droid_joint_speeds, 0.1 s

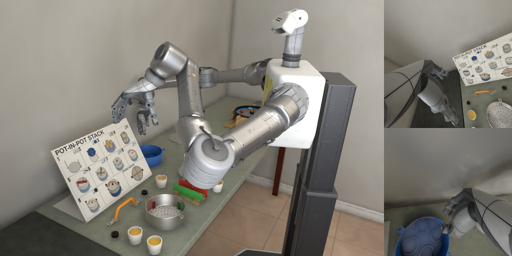R joints 60 48 -55 64 -121 86 -92, 715 -301 129, -17 31 -93, 43 -83 -36, 25, tips 15 30 134, 25 72 135, 7 71 135, -11 43 71. L joints 51 68 -20 136 68 -103 64, 564 292 441, -1 -1 -100, -100 0 1, 104, tips 9 10 133, 25 -112 135, 6 -113 135, -11 -113 131. Torso joints 790. Base. Camera 276 1229 822, 11 -92 -39, -99 -13 4

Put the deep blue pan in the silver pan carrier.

[0.04, -0.10, -0.02, -0.15, -0.03, 0.00, -0.05, 0.75, 0.000, 0.000, 0.000, 0.000, 0.000, 0.000, 0.000, 0.000, 0.000, 0.000, 0.000, 0.000, -0.06, 0.00, -0.01, -0.11, -0.05, 0.08, -0.10, 0.00, 0.000, 0.000, 0.000, 0.000, 0.000, 0.000, 0.000, 0.000, 0.000, 0.000, 0.000, 0.000, 0.000, -0.007, -0.005, 0.00]
